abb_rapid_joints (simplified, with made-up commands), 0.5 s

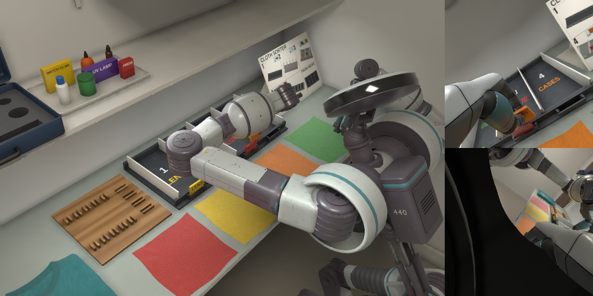R joints 9 64 46 129 116 -102 -58, 387 -430 115, 0 -1 -100, -4 100 -1, 44, tips 22 26 153, 30 90 154, 6 90 154. L joints 123 17 -85 118 51 -102 97, 634 -144 125, 4 0 -100, -100 -2 -4, 2, tips 22 -47 152, 30 -69 154, 6 -70 154. Torso joints 310. Base. Camera -192 963 1131, 53 -57 -63, -72 -69 2
T_ROB_R: MoveAbsJ [9.0,63.8,46.1,129.3,116.5,-101.9,-58.3], v10, fine, tool0;
T_ROB_R: g_MoveTo 44.4;
T_ROB_R: Set_thumb [21.5,25.5,153.4];
T_ROB_R: Set_index [29.6,90.4,154.2];
T_ROB_R: Set_middle [5.9,90.2,154.3];
T_ROB_L: MoveAbsJ [123.0,16.5,-85.0,118.2,51.2,-101.7,97.1], v10, fine, tool0;
T_ROB_L: g_MoveTo 2.2;
T_ROB_L: Set_thumb [21.5,-47.0,152.4];
T_ROB_L: Set_index [30.1,-69.0,154.1];
T_ROB_L: Set_middle [5.8,-70.1,153.8];
Set_torso [309.9];
Set_base [0.0,0.0,0.0];

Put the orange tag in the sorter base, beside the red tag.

T_ROB_R: MoveAbsJ [9.0,63.7,46.2,129.3,116.5,-101.8,-58.3], v10, fine, tool0;
T_ROB_R: g_MoveTo 44.0;
T_ROB_R: Set_thumb [21.5,25.0,153.4];
T_ROB_R: Set_index [29.5,90.4,154.2];
T_ROB_R: Set_middle [6.0,89.6,154.5];
T_ROB_L: MoveAbsJ [123.0,3.7,-86.3,106.5,49.8,-101.5,98.5], v300, fine, tool0;
T_ROB_L: g_MoveTo 0.0;
T_ROB_L: Set_thumb [24.5,-70.1,143.3];
T_ROB_L: Set_index [29.3,-53.3,147.4];
T_ROB_L: Set_middle [6.4,-62.6,150.2];
Set_base [0.0,0.2,0.0];
